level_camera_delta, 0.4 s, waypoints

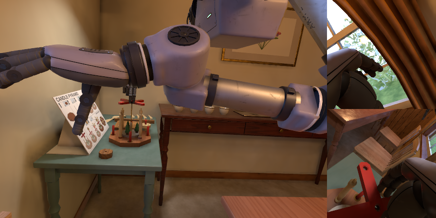R -166 169 1008, -3 100 0, 15 0 -99, 45, tips 15 16 125, 23 76 125, 5 76 125, -12 42 56, -28 40 51. L -175 64 261, -61 79 -1, 76 58 29, 96, tips 15 12 123, 26 -105 124, 5 -106 125, -16 -106 122, -40 -102 103. Base. Camera 406, 2 20 98, 100 -7 0

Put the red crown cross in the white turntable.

R500511500500500500485t501517497i499491498m500491498r500500500l500500501 L500500500 B500500500
